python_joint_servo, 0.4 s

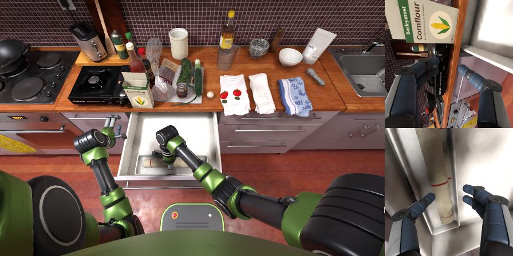R joints -44 14 77 20 -109 49, 408 109 818, 24 -1 -97, 97 -4 24, 53, tips 0 -35 146, 12 35 147, -12 34 146. L joints 29 -10 119 12 -86 -27, 529 370 979, 91 0 -41, -41 0 -91, 36, tips 0 27 145, 12 -26 146, -12 -27 147. Torso joints 693. Base. Head 0 60. Camera 100 2 1682, 50 0 -87, 0 -100 0
right.servo_j([-0.765, 0.249, 1.347, 0.342, -1.900, 0.864])
right.gripper.move(0.053)
right.move_thumb(0.000, -0.035, 0.146)
right.move_index(0.012, 0.035, 0.147)
right.move_middle(-0.012, 0.034, 0.146)
left.servo_j([0.498, -0.166, 2.075, 0.211, -1.510, -0.469])
left.gripper.move(0.036)
left.move_thumb(0.000, 0.027, 0.145)
left.move_index(0.012, -0.026, 0.146)
left.move_middle(-0.012, -0.027, 0.147)
torso.move(0.693)
base.move(0.000, 0.000, 0.000)
head.move(-0.001, 1.050)

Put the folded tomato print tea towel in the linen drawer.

right.servo_j([-0.745, 0.087, 1.702, 0.131, -1.914, 0.805])
right.gripper.move(0.052)
right.move_index(0.012, 0.035, 0.146)
left.servo_j([0.584, -0.135, 2.053, 0.242, -1.538, -0.546])
head.move(0.001, 1.049)
